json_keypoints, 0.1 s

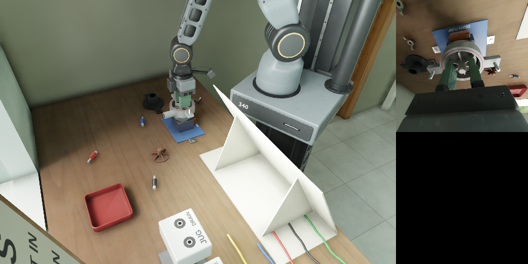R 266 -240 117, 1 -1 -100, 42 91 0, 28. Base. Camera 904 331 722, -59 -47 -66, -62 78 1
{"arm": {"points": [265.2, -239.1, 237.2, 256.3, -261.7, 117.3, 276.1, -218.4, 117.1]}, "base": [0.0, 0.0, 0.000]}

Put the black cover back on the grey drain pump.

{"arm": {"points": [265.6, -241.3, 250.2, 256.7, -263.9, 130.3, 276.6, -220.6, 130.2]}}
